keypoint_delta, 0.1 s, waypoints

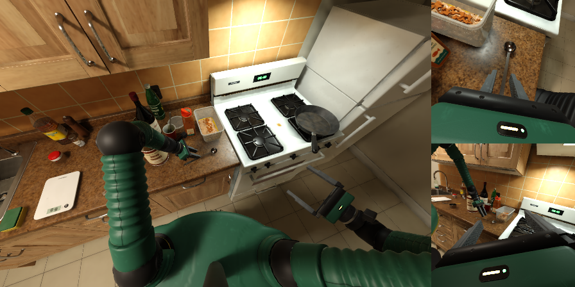R 318 525 192, -68 7 73, 65 -40 64, 110. L -115 744 437, 52 82 25, 44 0 -90, 35. Base. Camera 1704, 0 82 57, 100 0 0

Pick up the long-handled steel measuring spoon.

R500499500501501500501500500 L500502498 B500501500
